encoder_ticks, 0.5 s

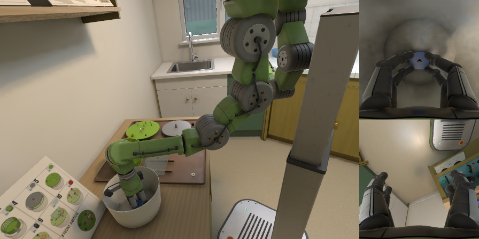R joints 48 -43 57 102 113 156 -25, 250 -384 138, 0 0 -100, 0 100 0, 126, tips 18 -74 147, 18 74 147, -18 74 147, -18 -74 147. L joints 48 -8 44 58 141 116 -103, 356 508 23, 0 0 -100, 96 -28 0, 21, tips 18 18 145, 18 -19 146, -18 -18 146, -18 20 146. Torso joints 830. Base. Camera -131 739 647, 59 -65 -49, -78 -62 -12
2592,1560,2698,3203,3333,3824,1765,126,18,-74,147,18,74,147,-18,74,147,-18,-74,147,2599,1961,2552,2708,3655,3370,871,21,18,18,145,18,-19,146,-18,-18,146,-18,20,146,830,0,0,2048

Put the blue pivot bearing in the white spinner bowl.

2591,1560,2698,3203,3333,3824,1766,126,18,-74,147,18,74,147,-18,74,147,-18,-74,147,2599,1963,2548,2707,3658,3364,874,31,18,26,147,18,-25,147,-18,-25,147,-18,25,147,830,0,0,2048
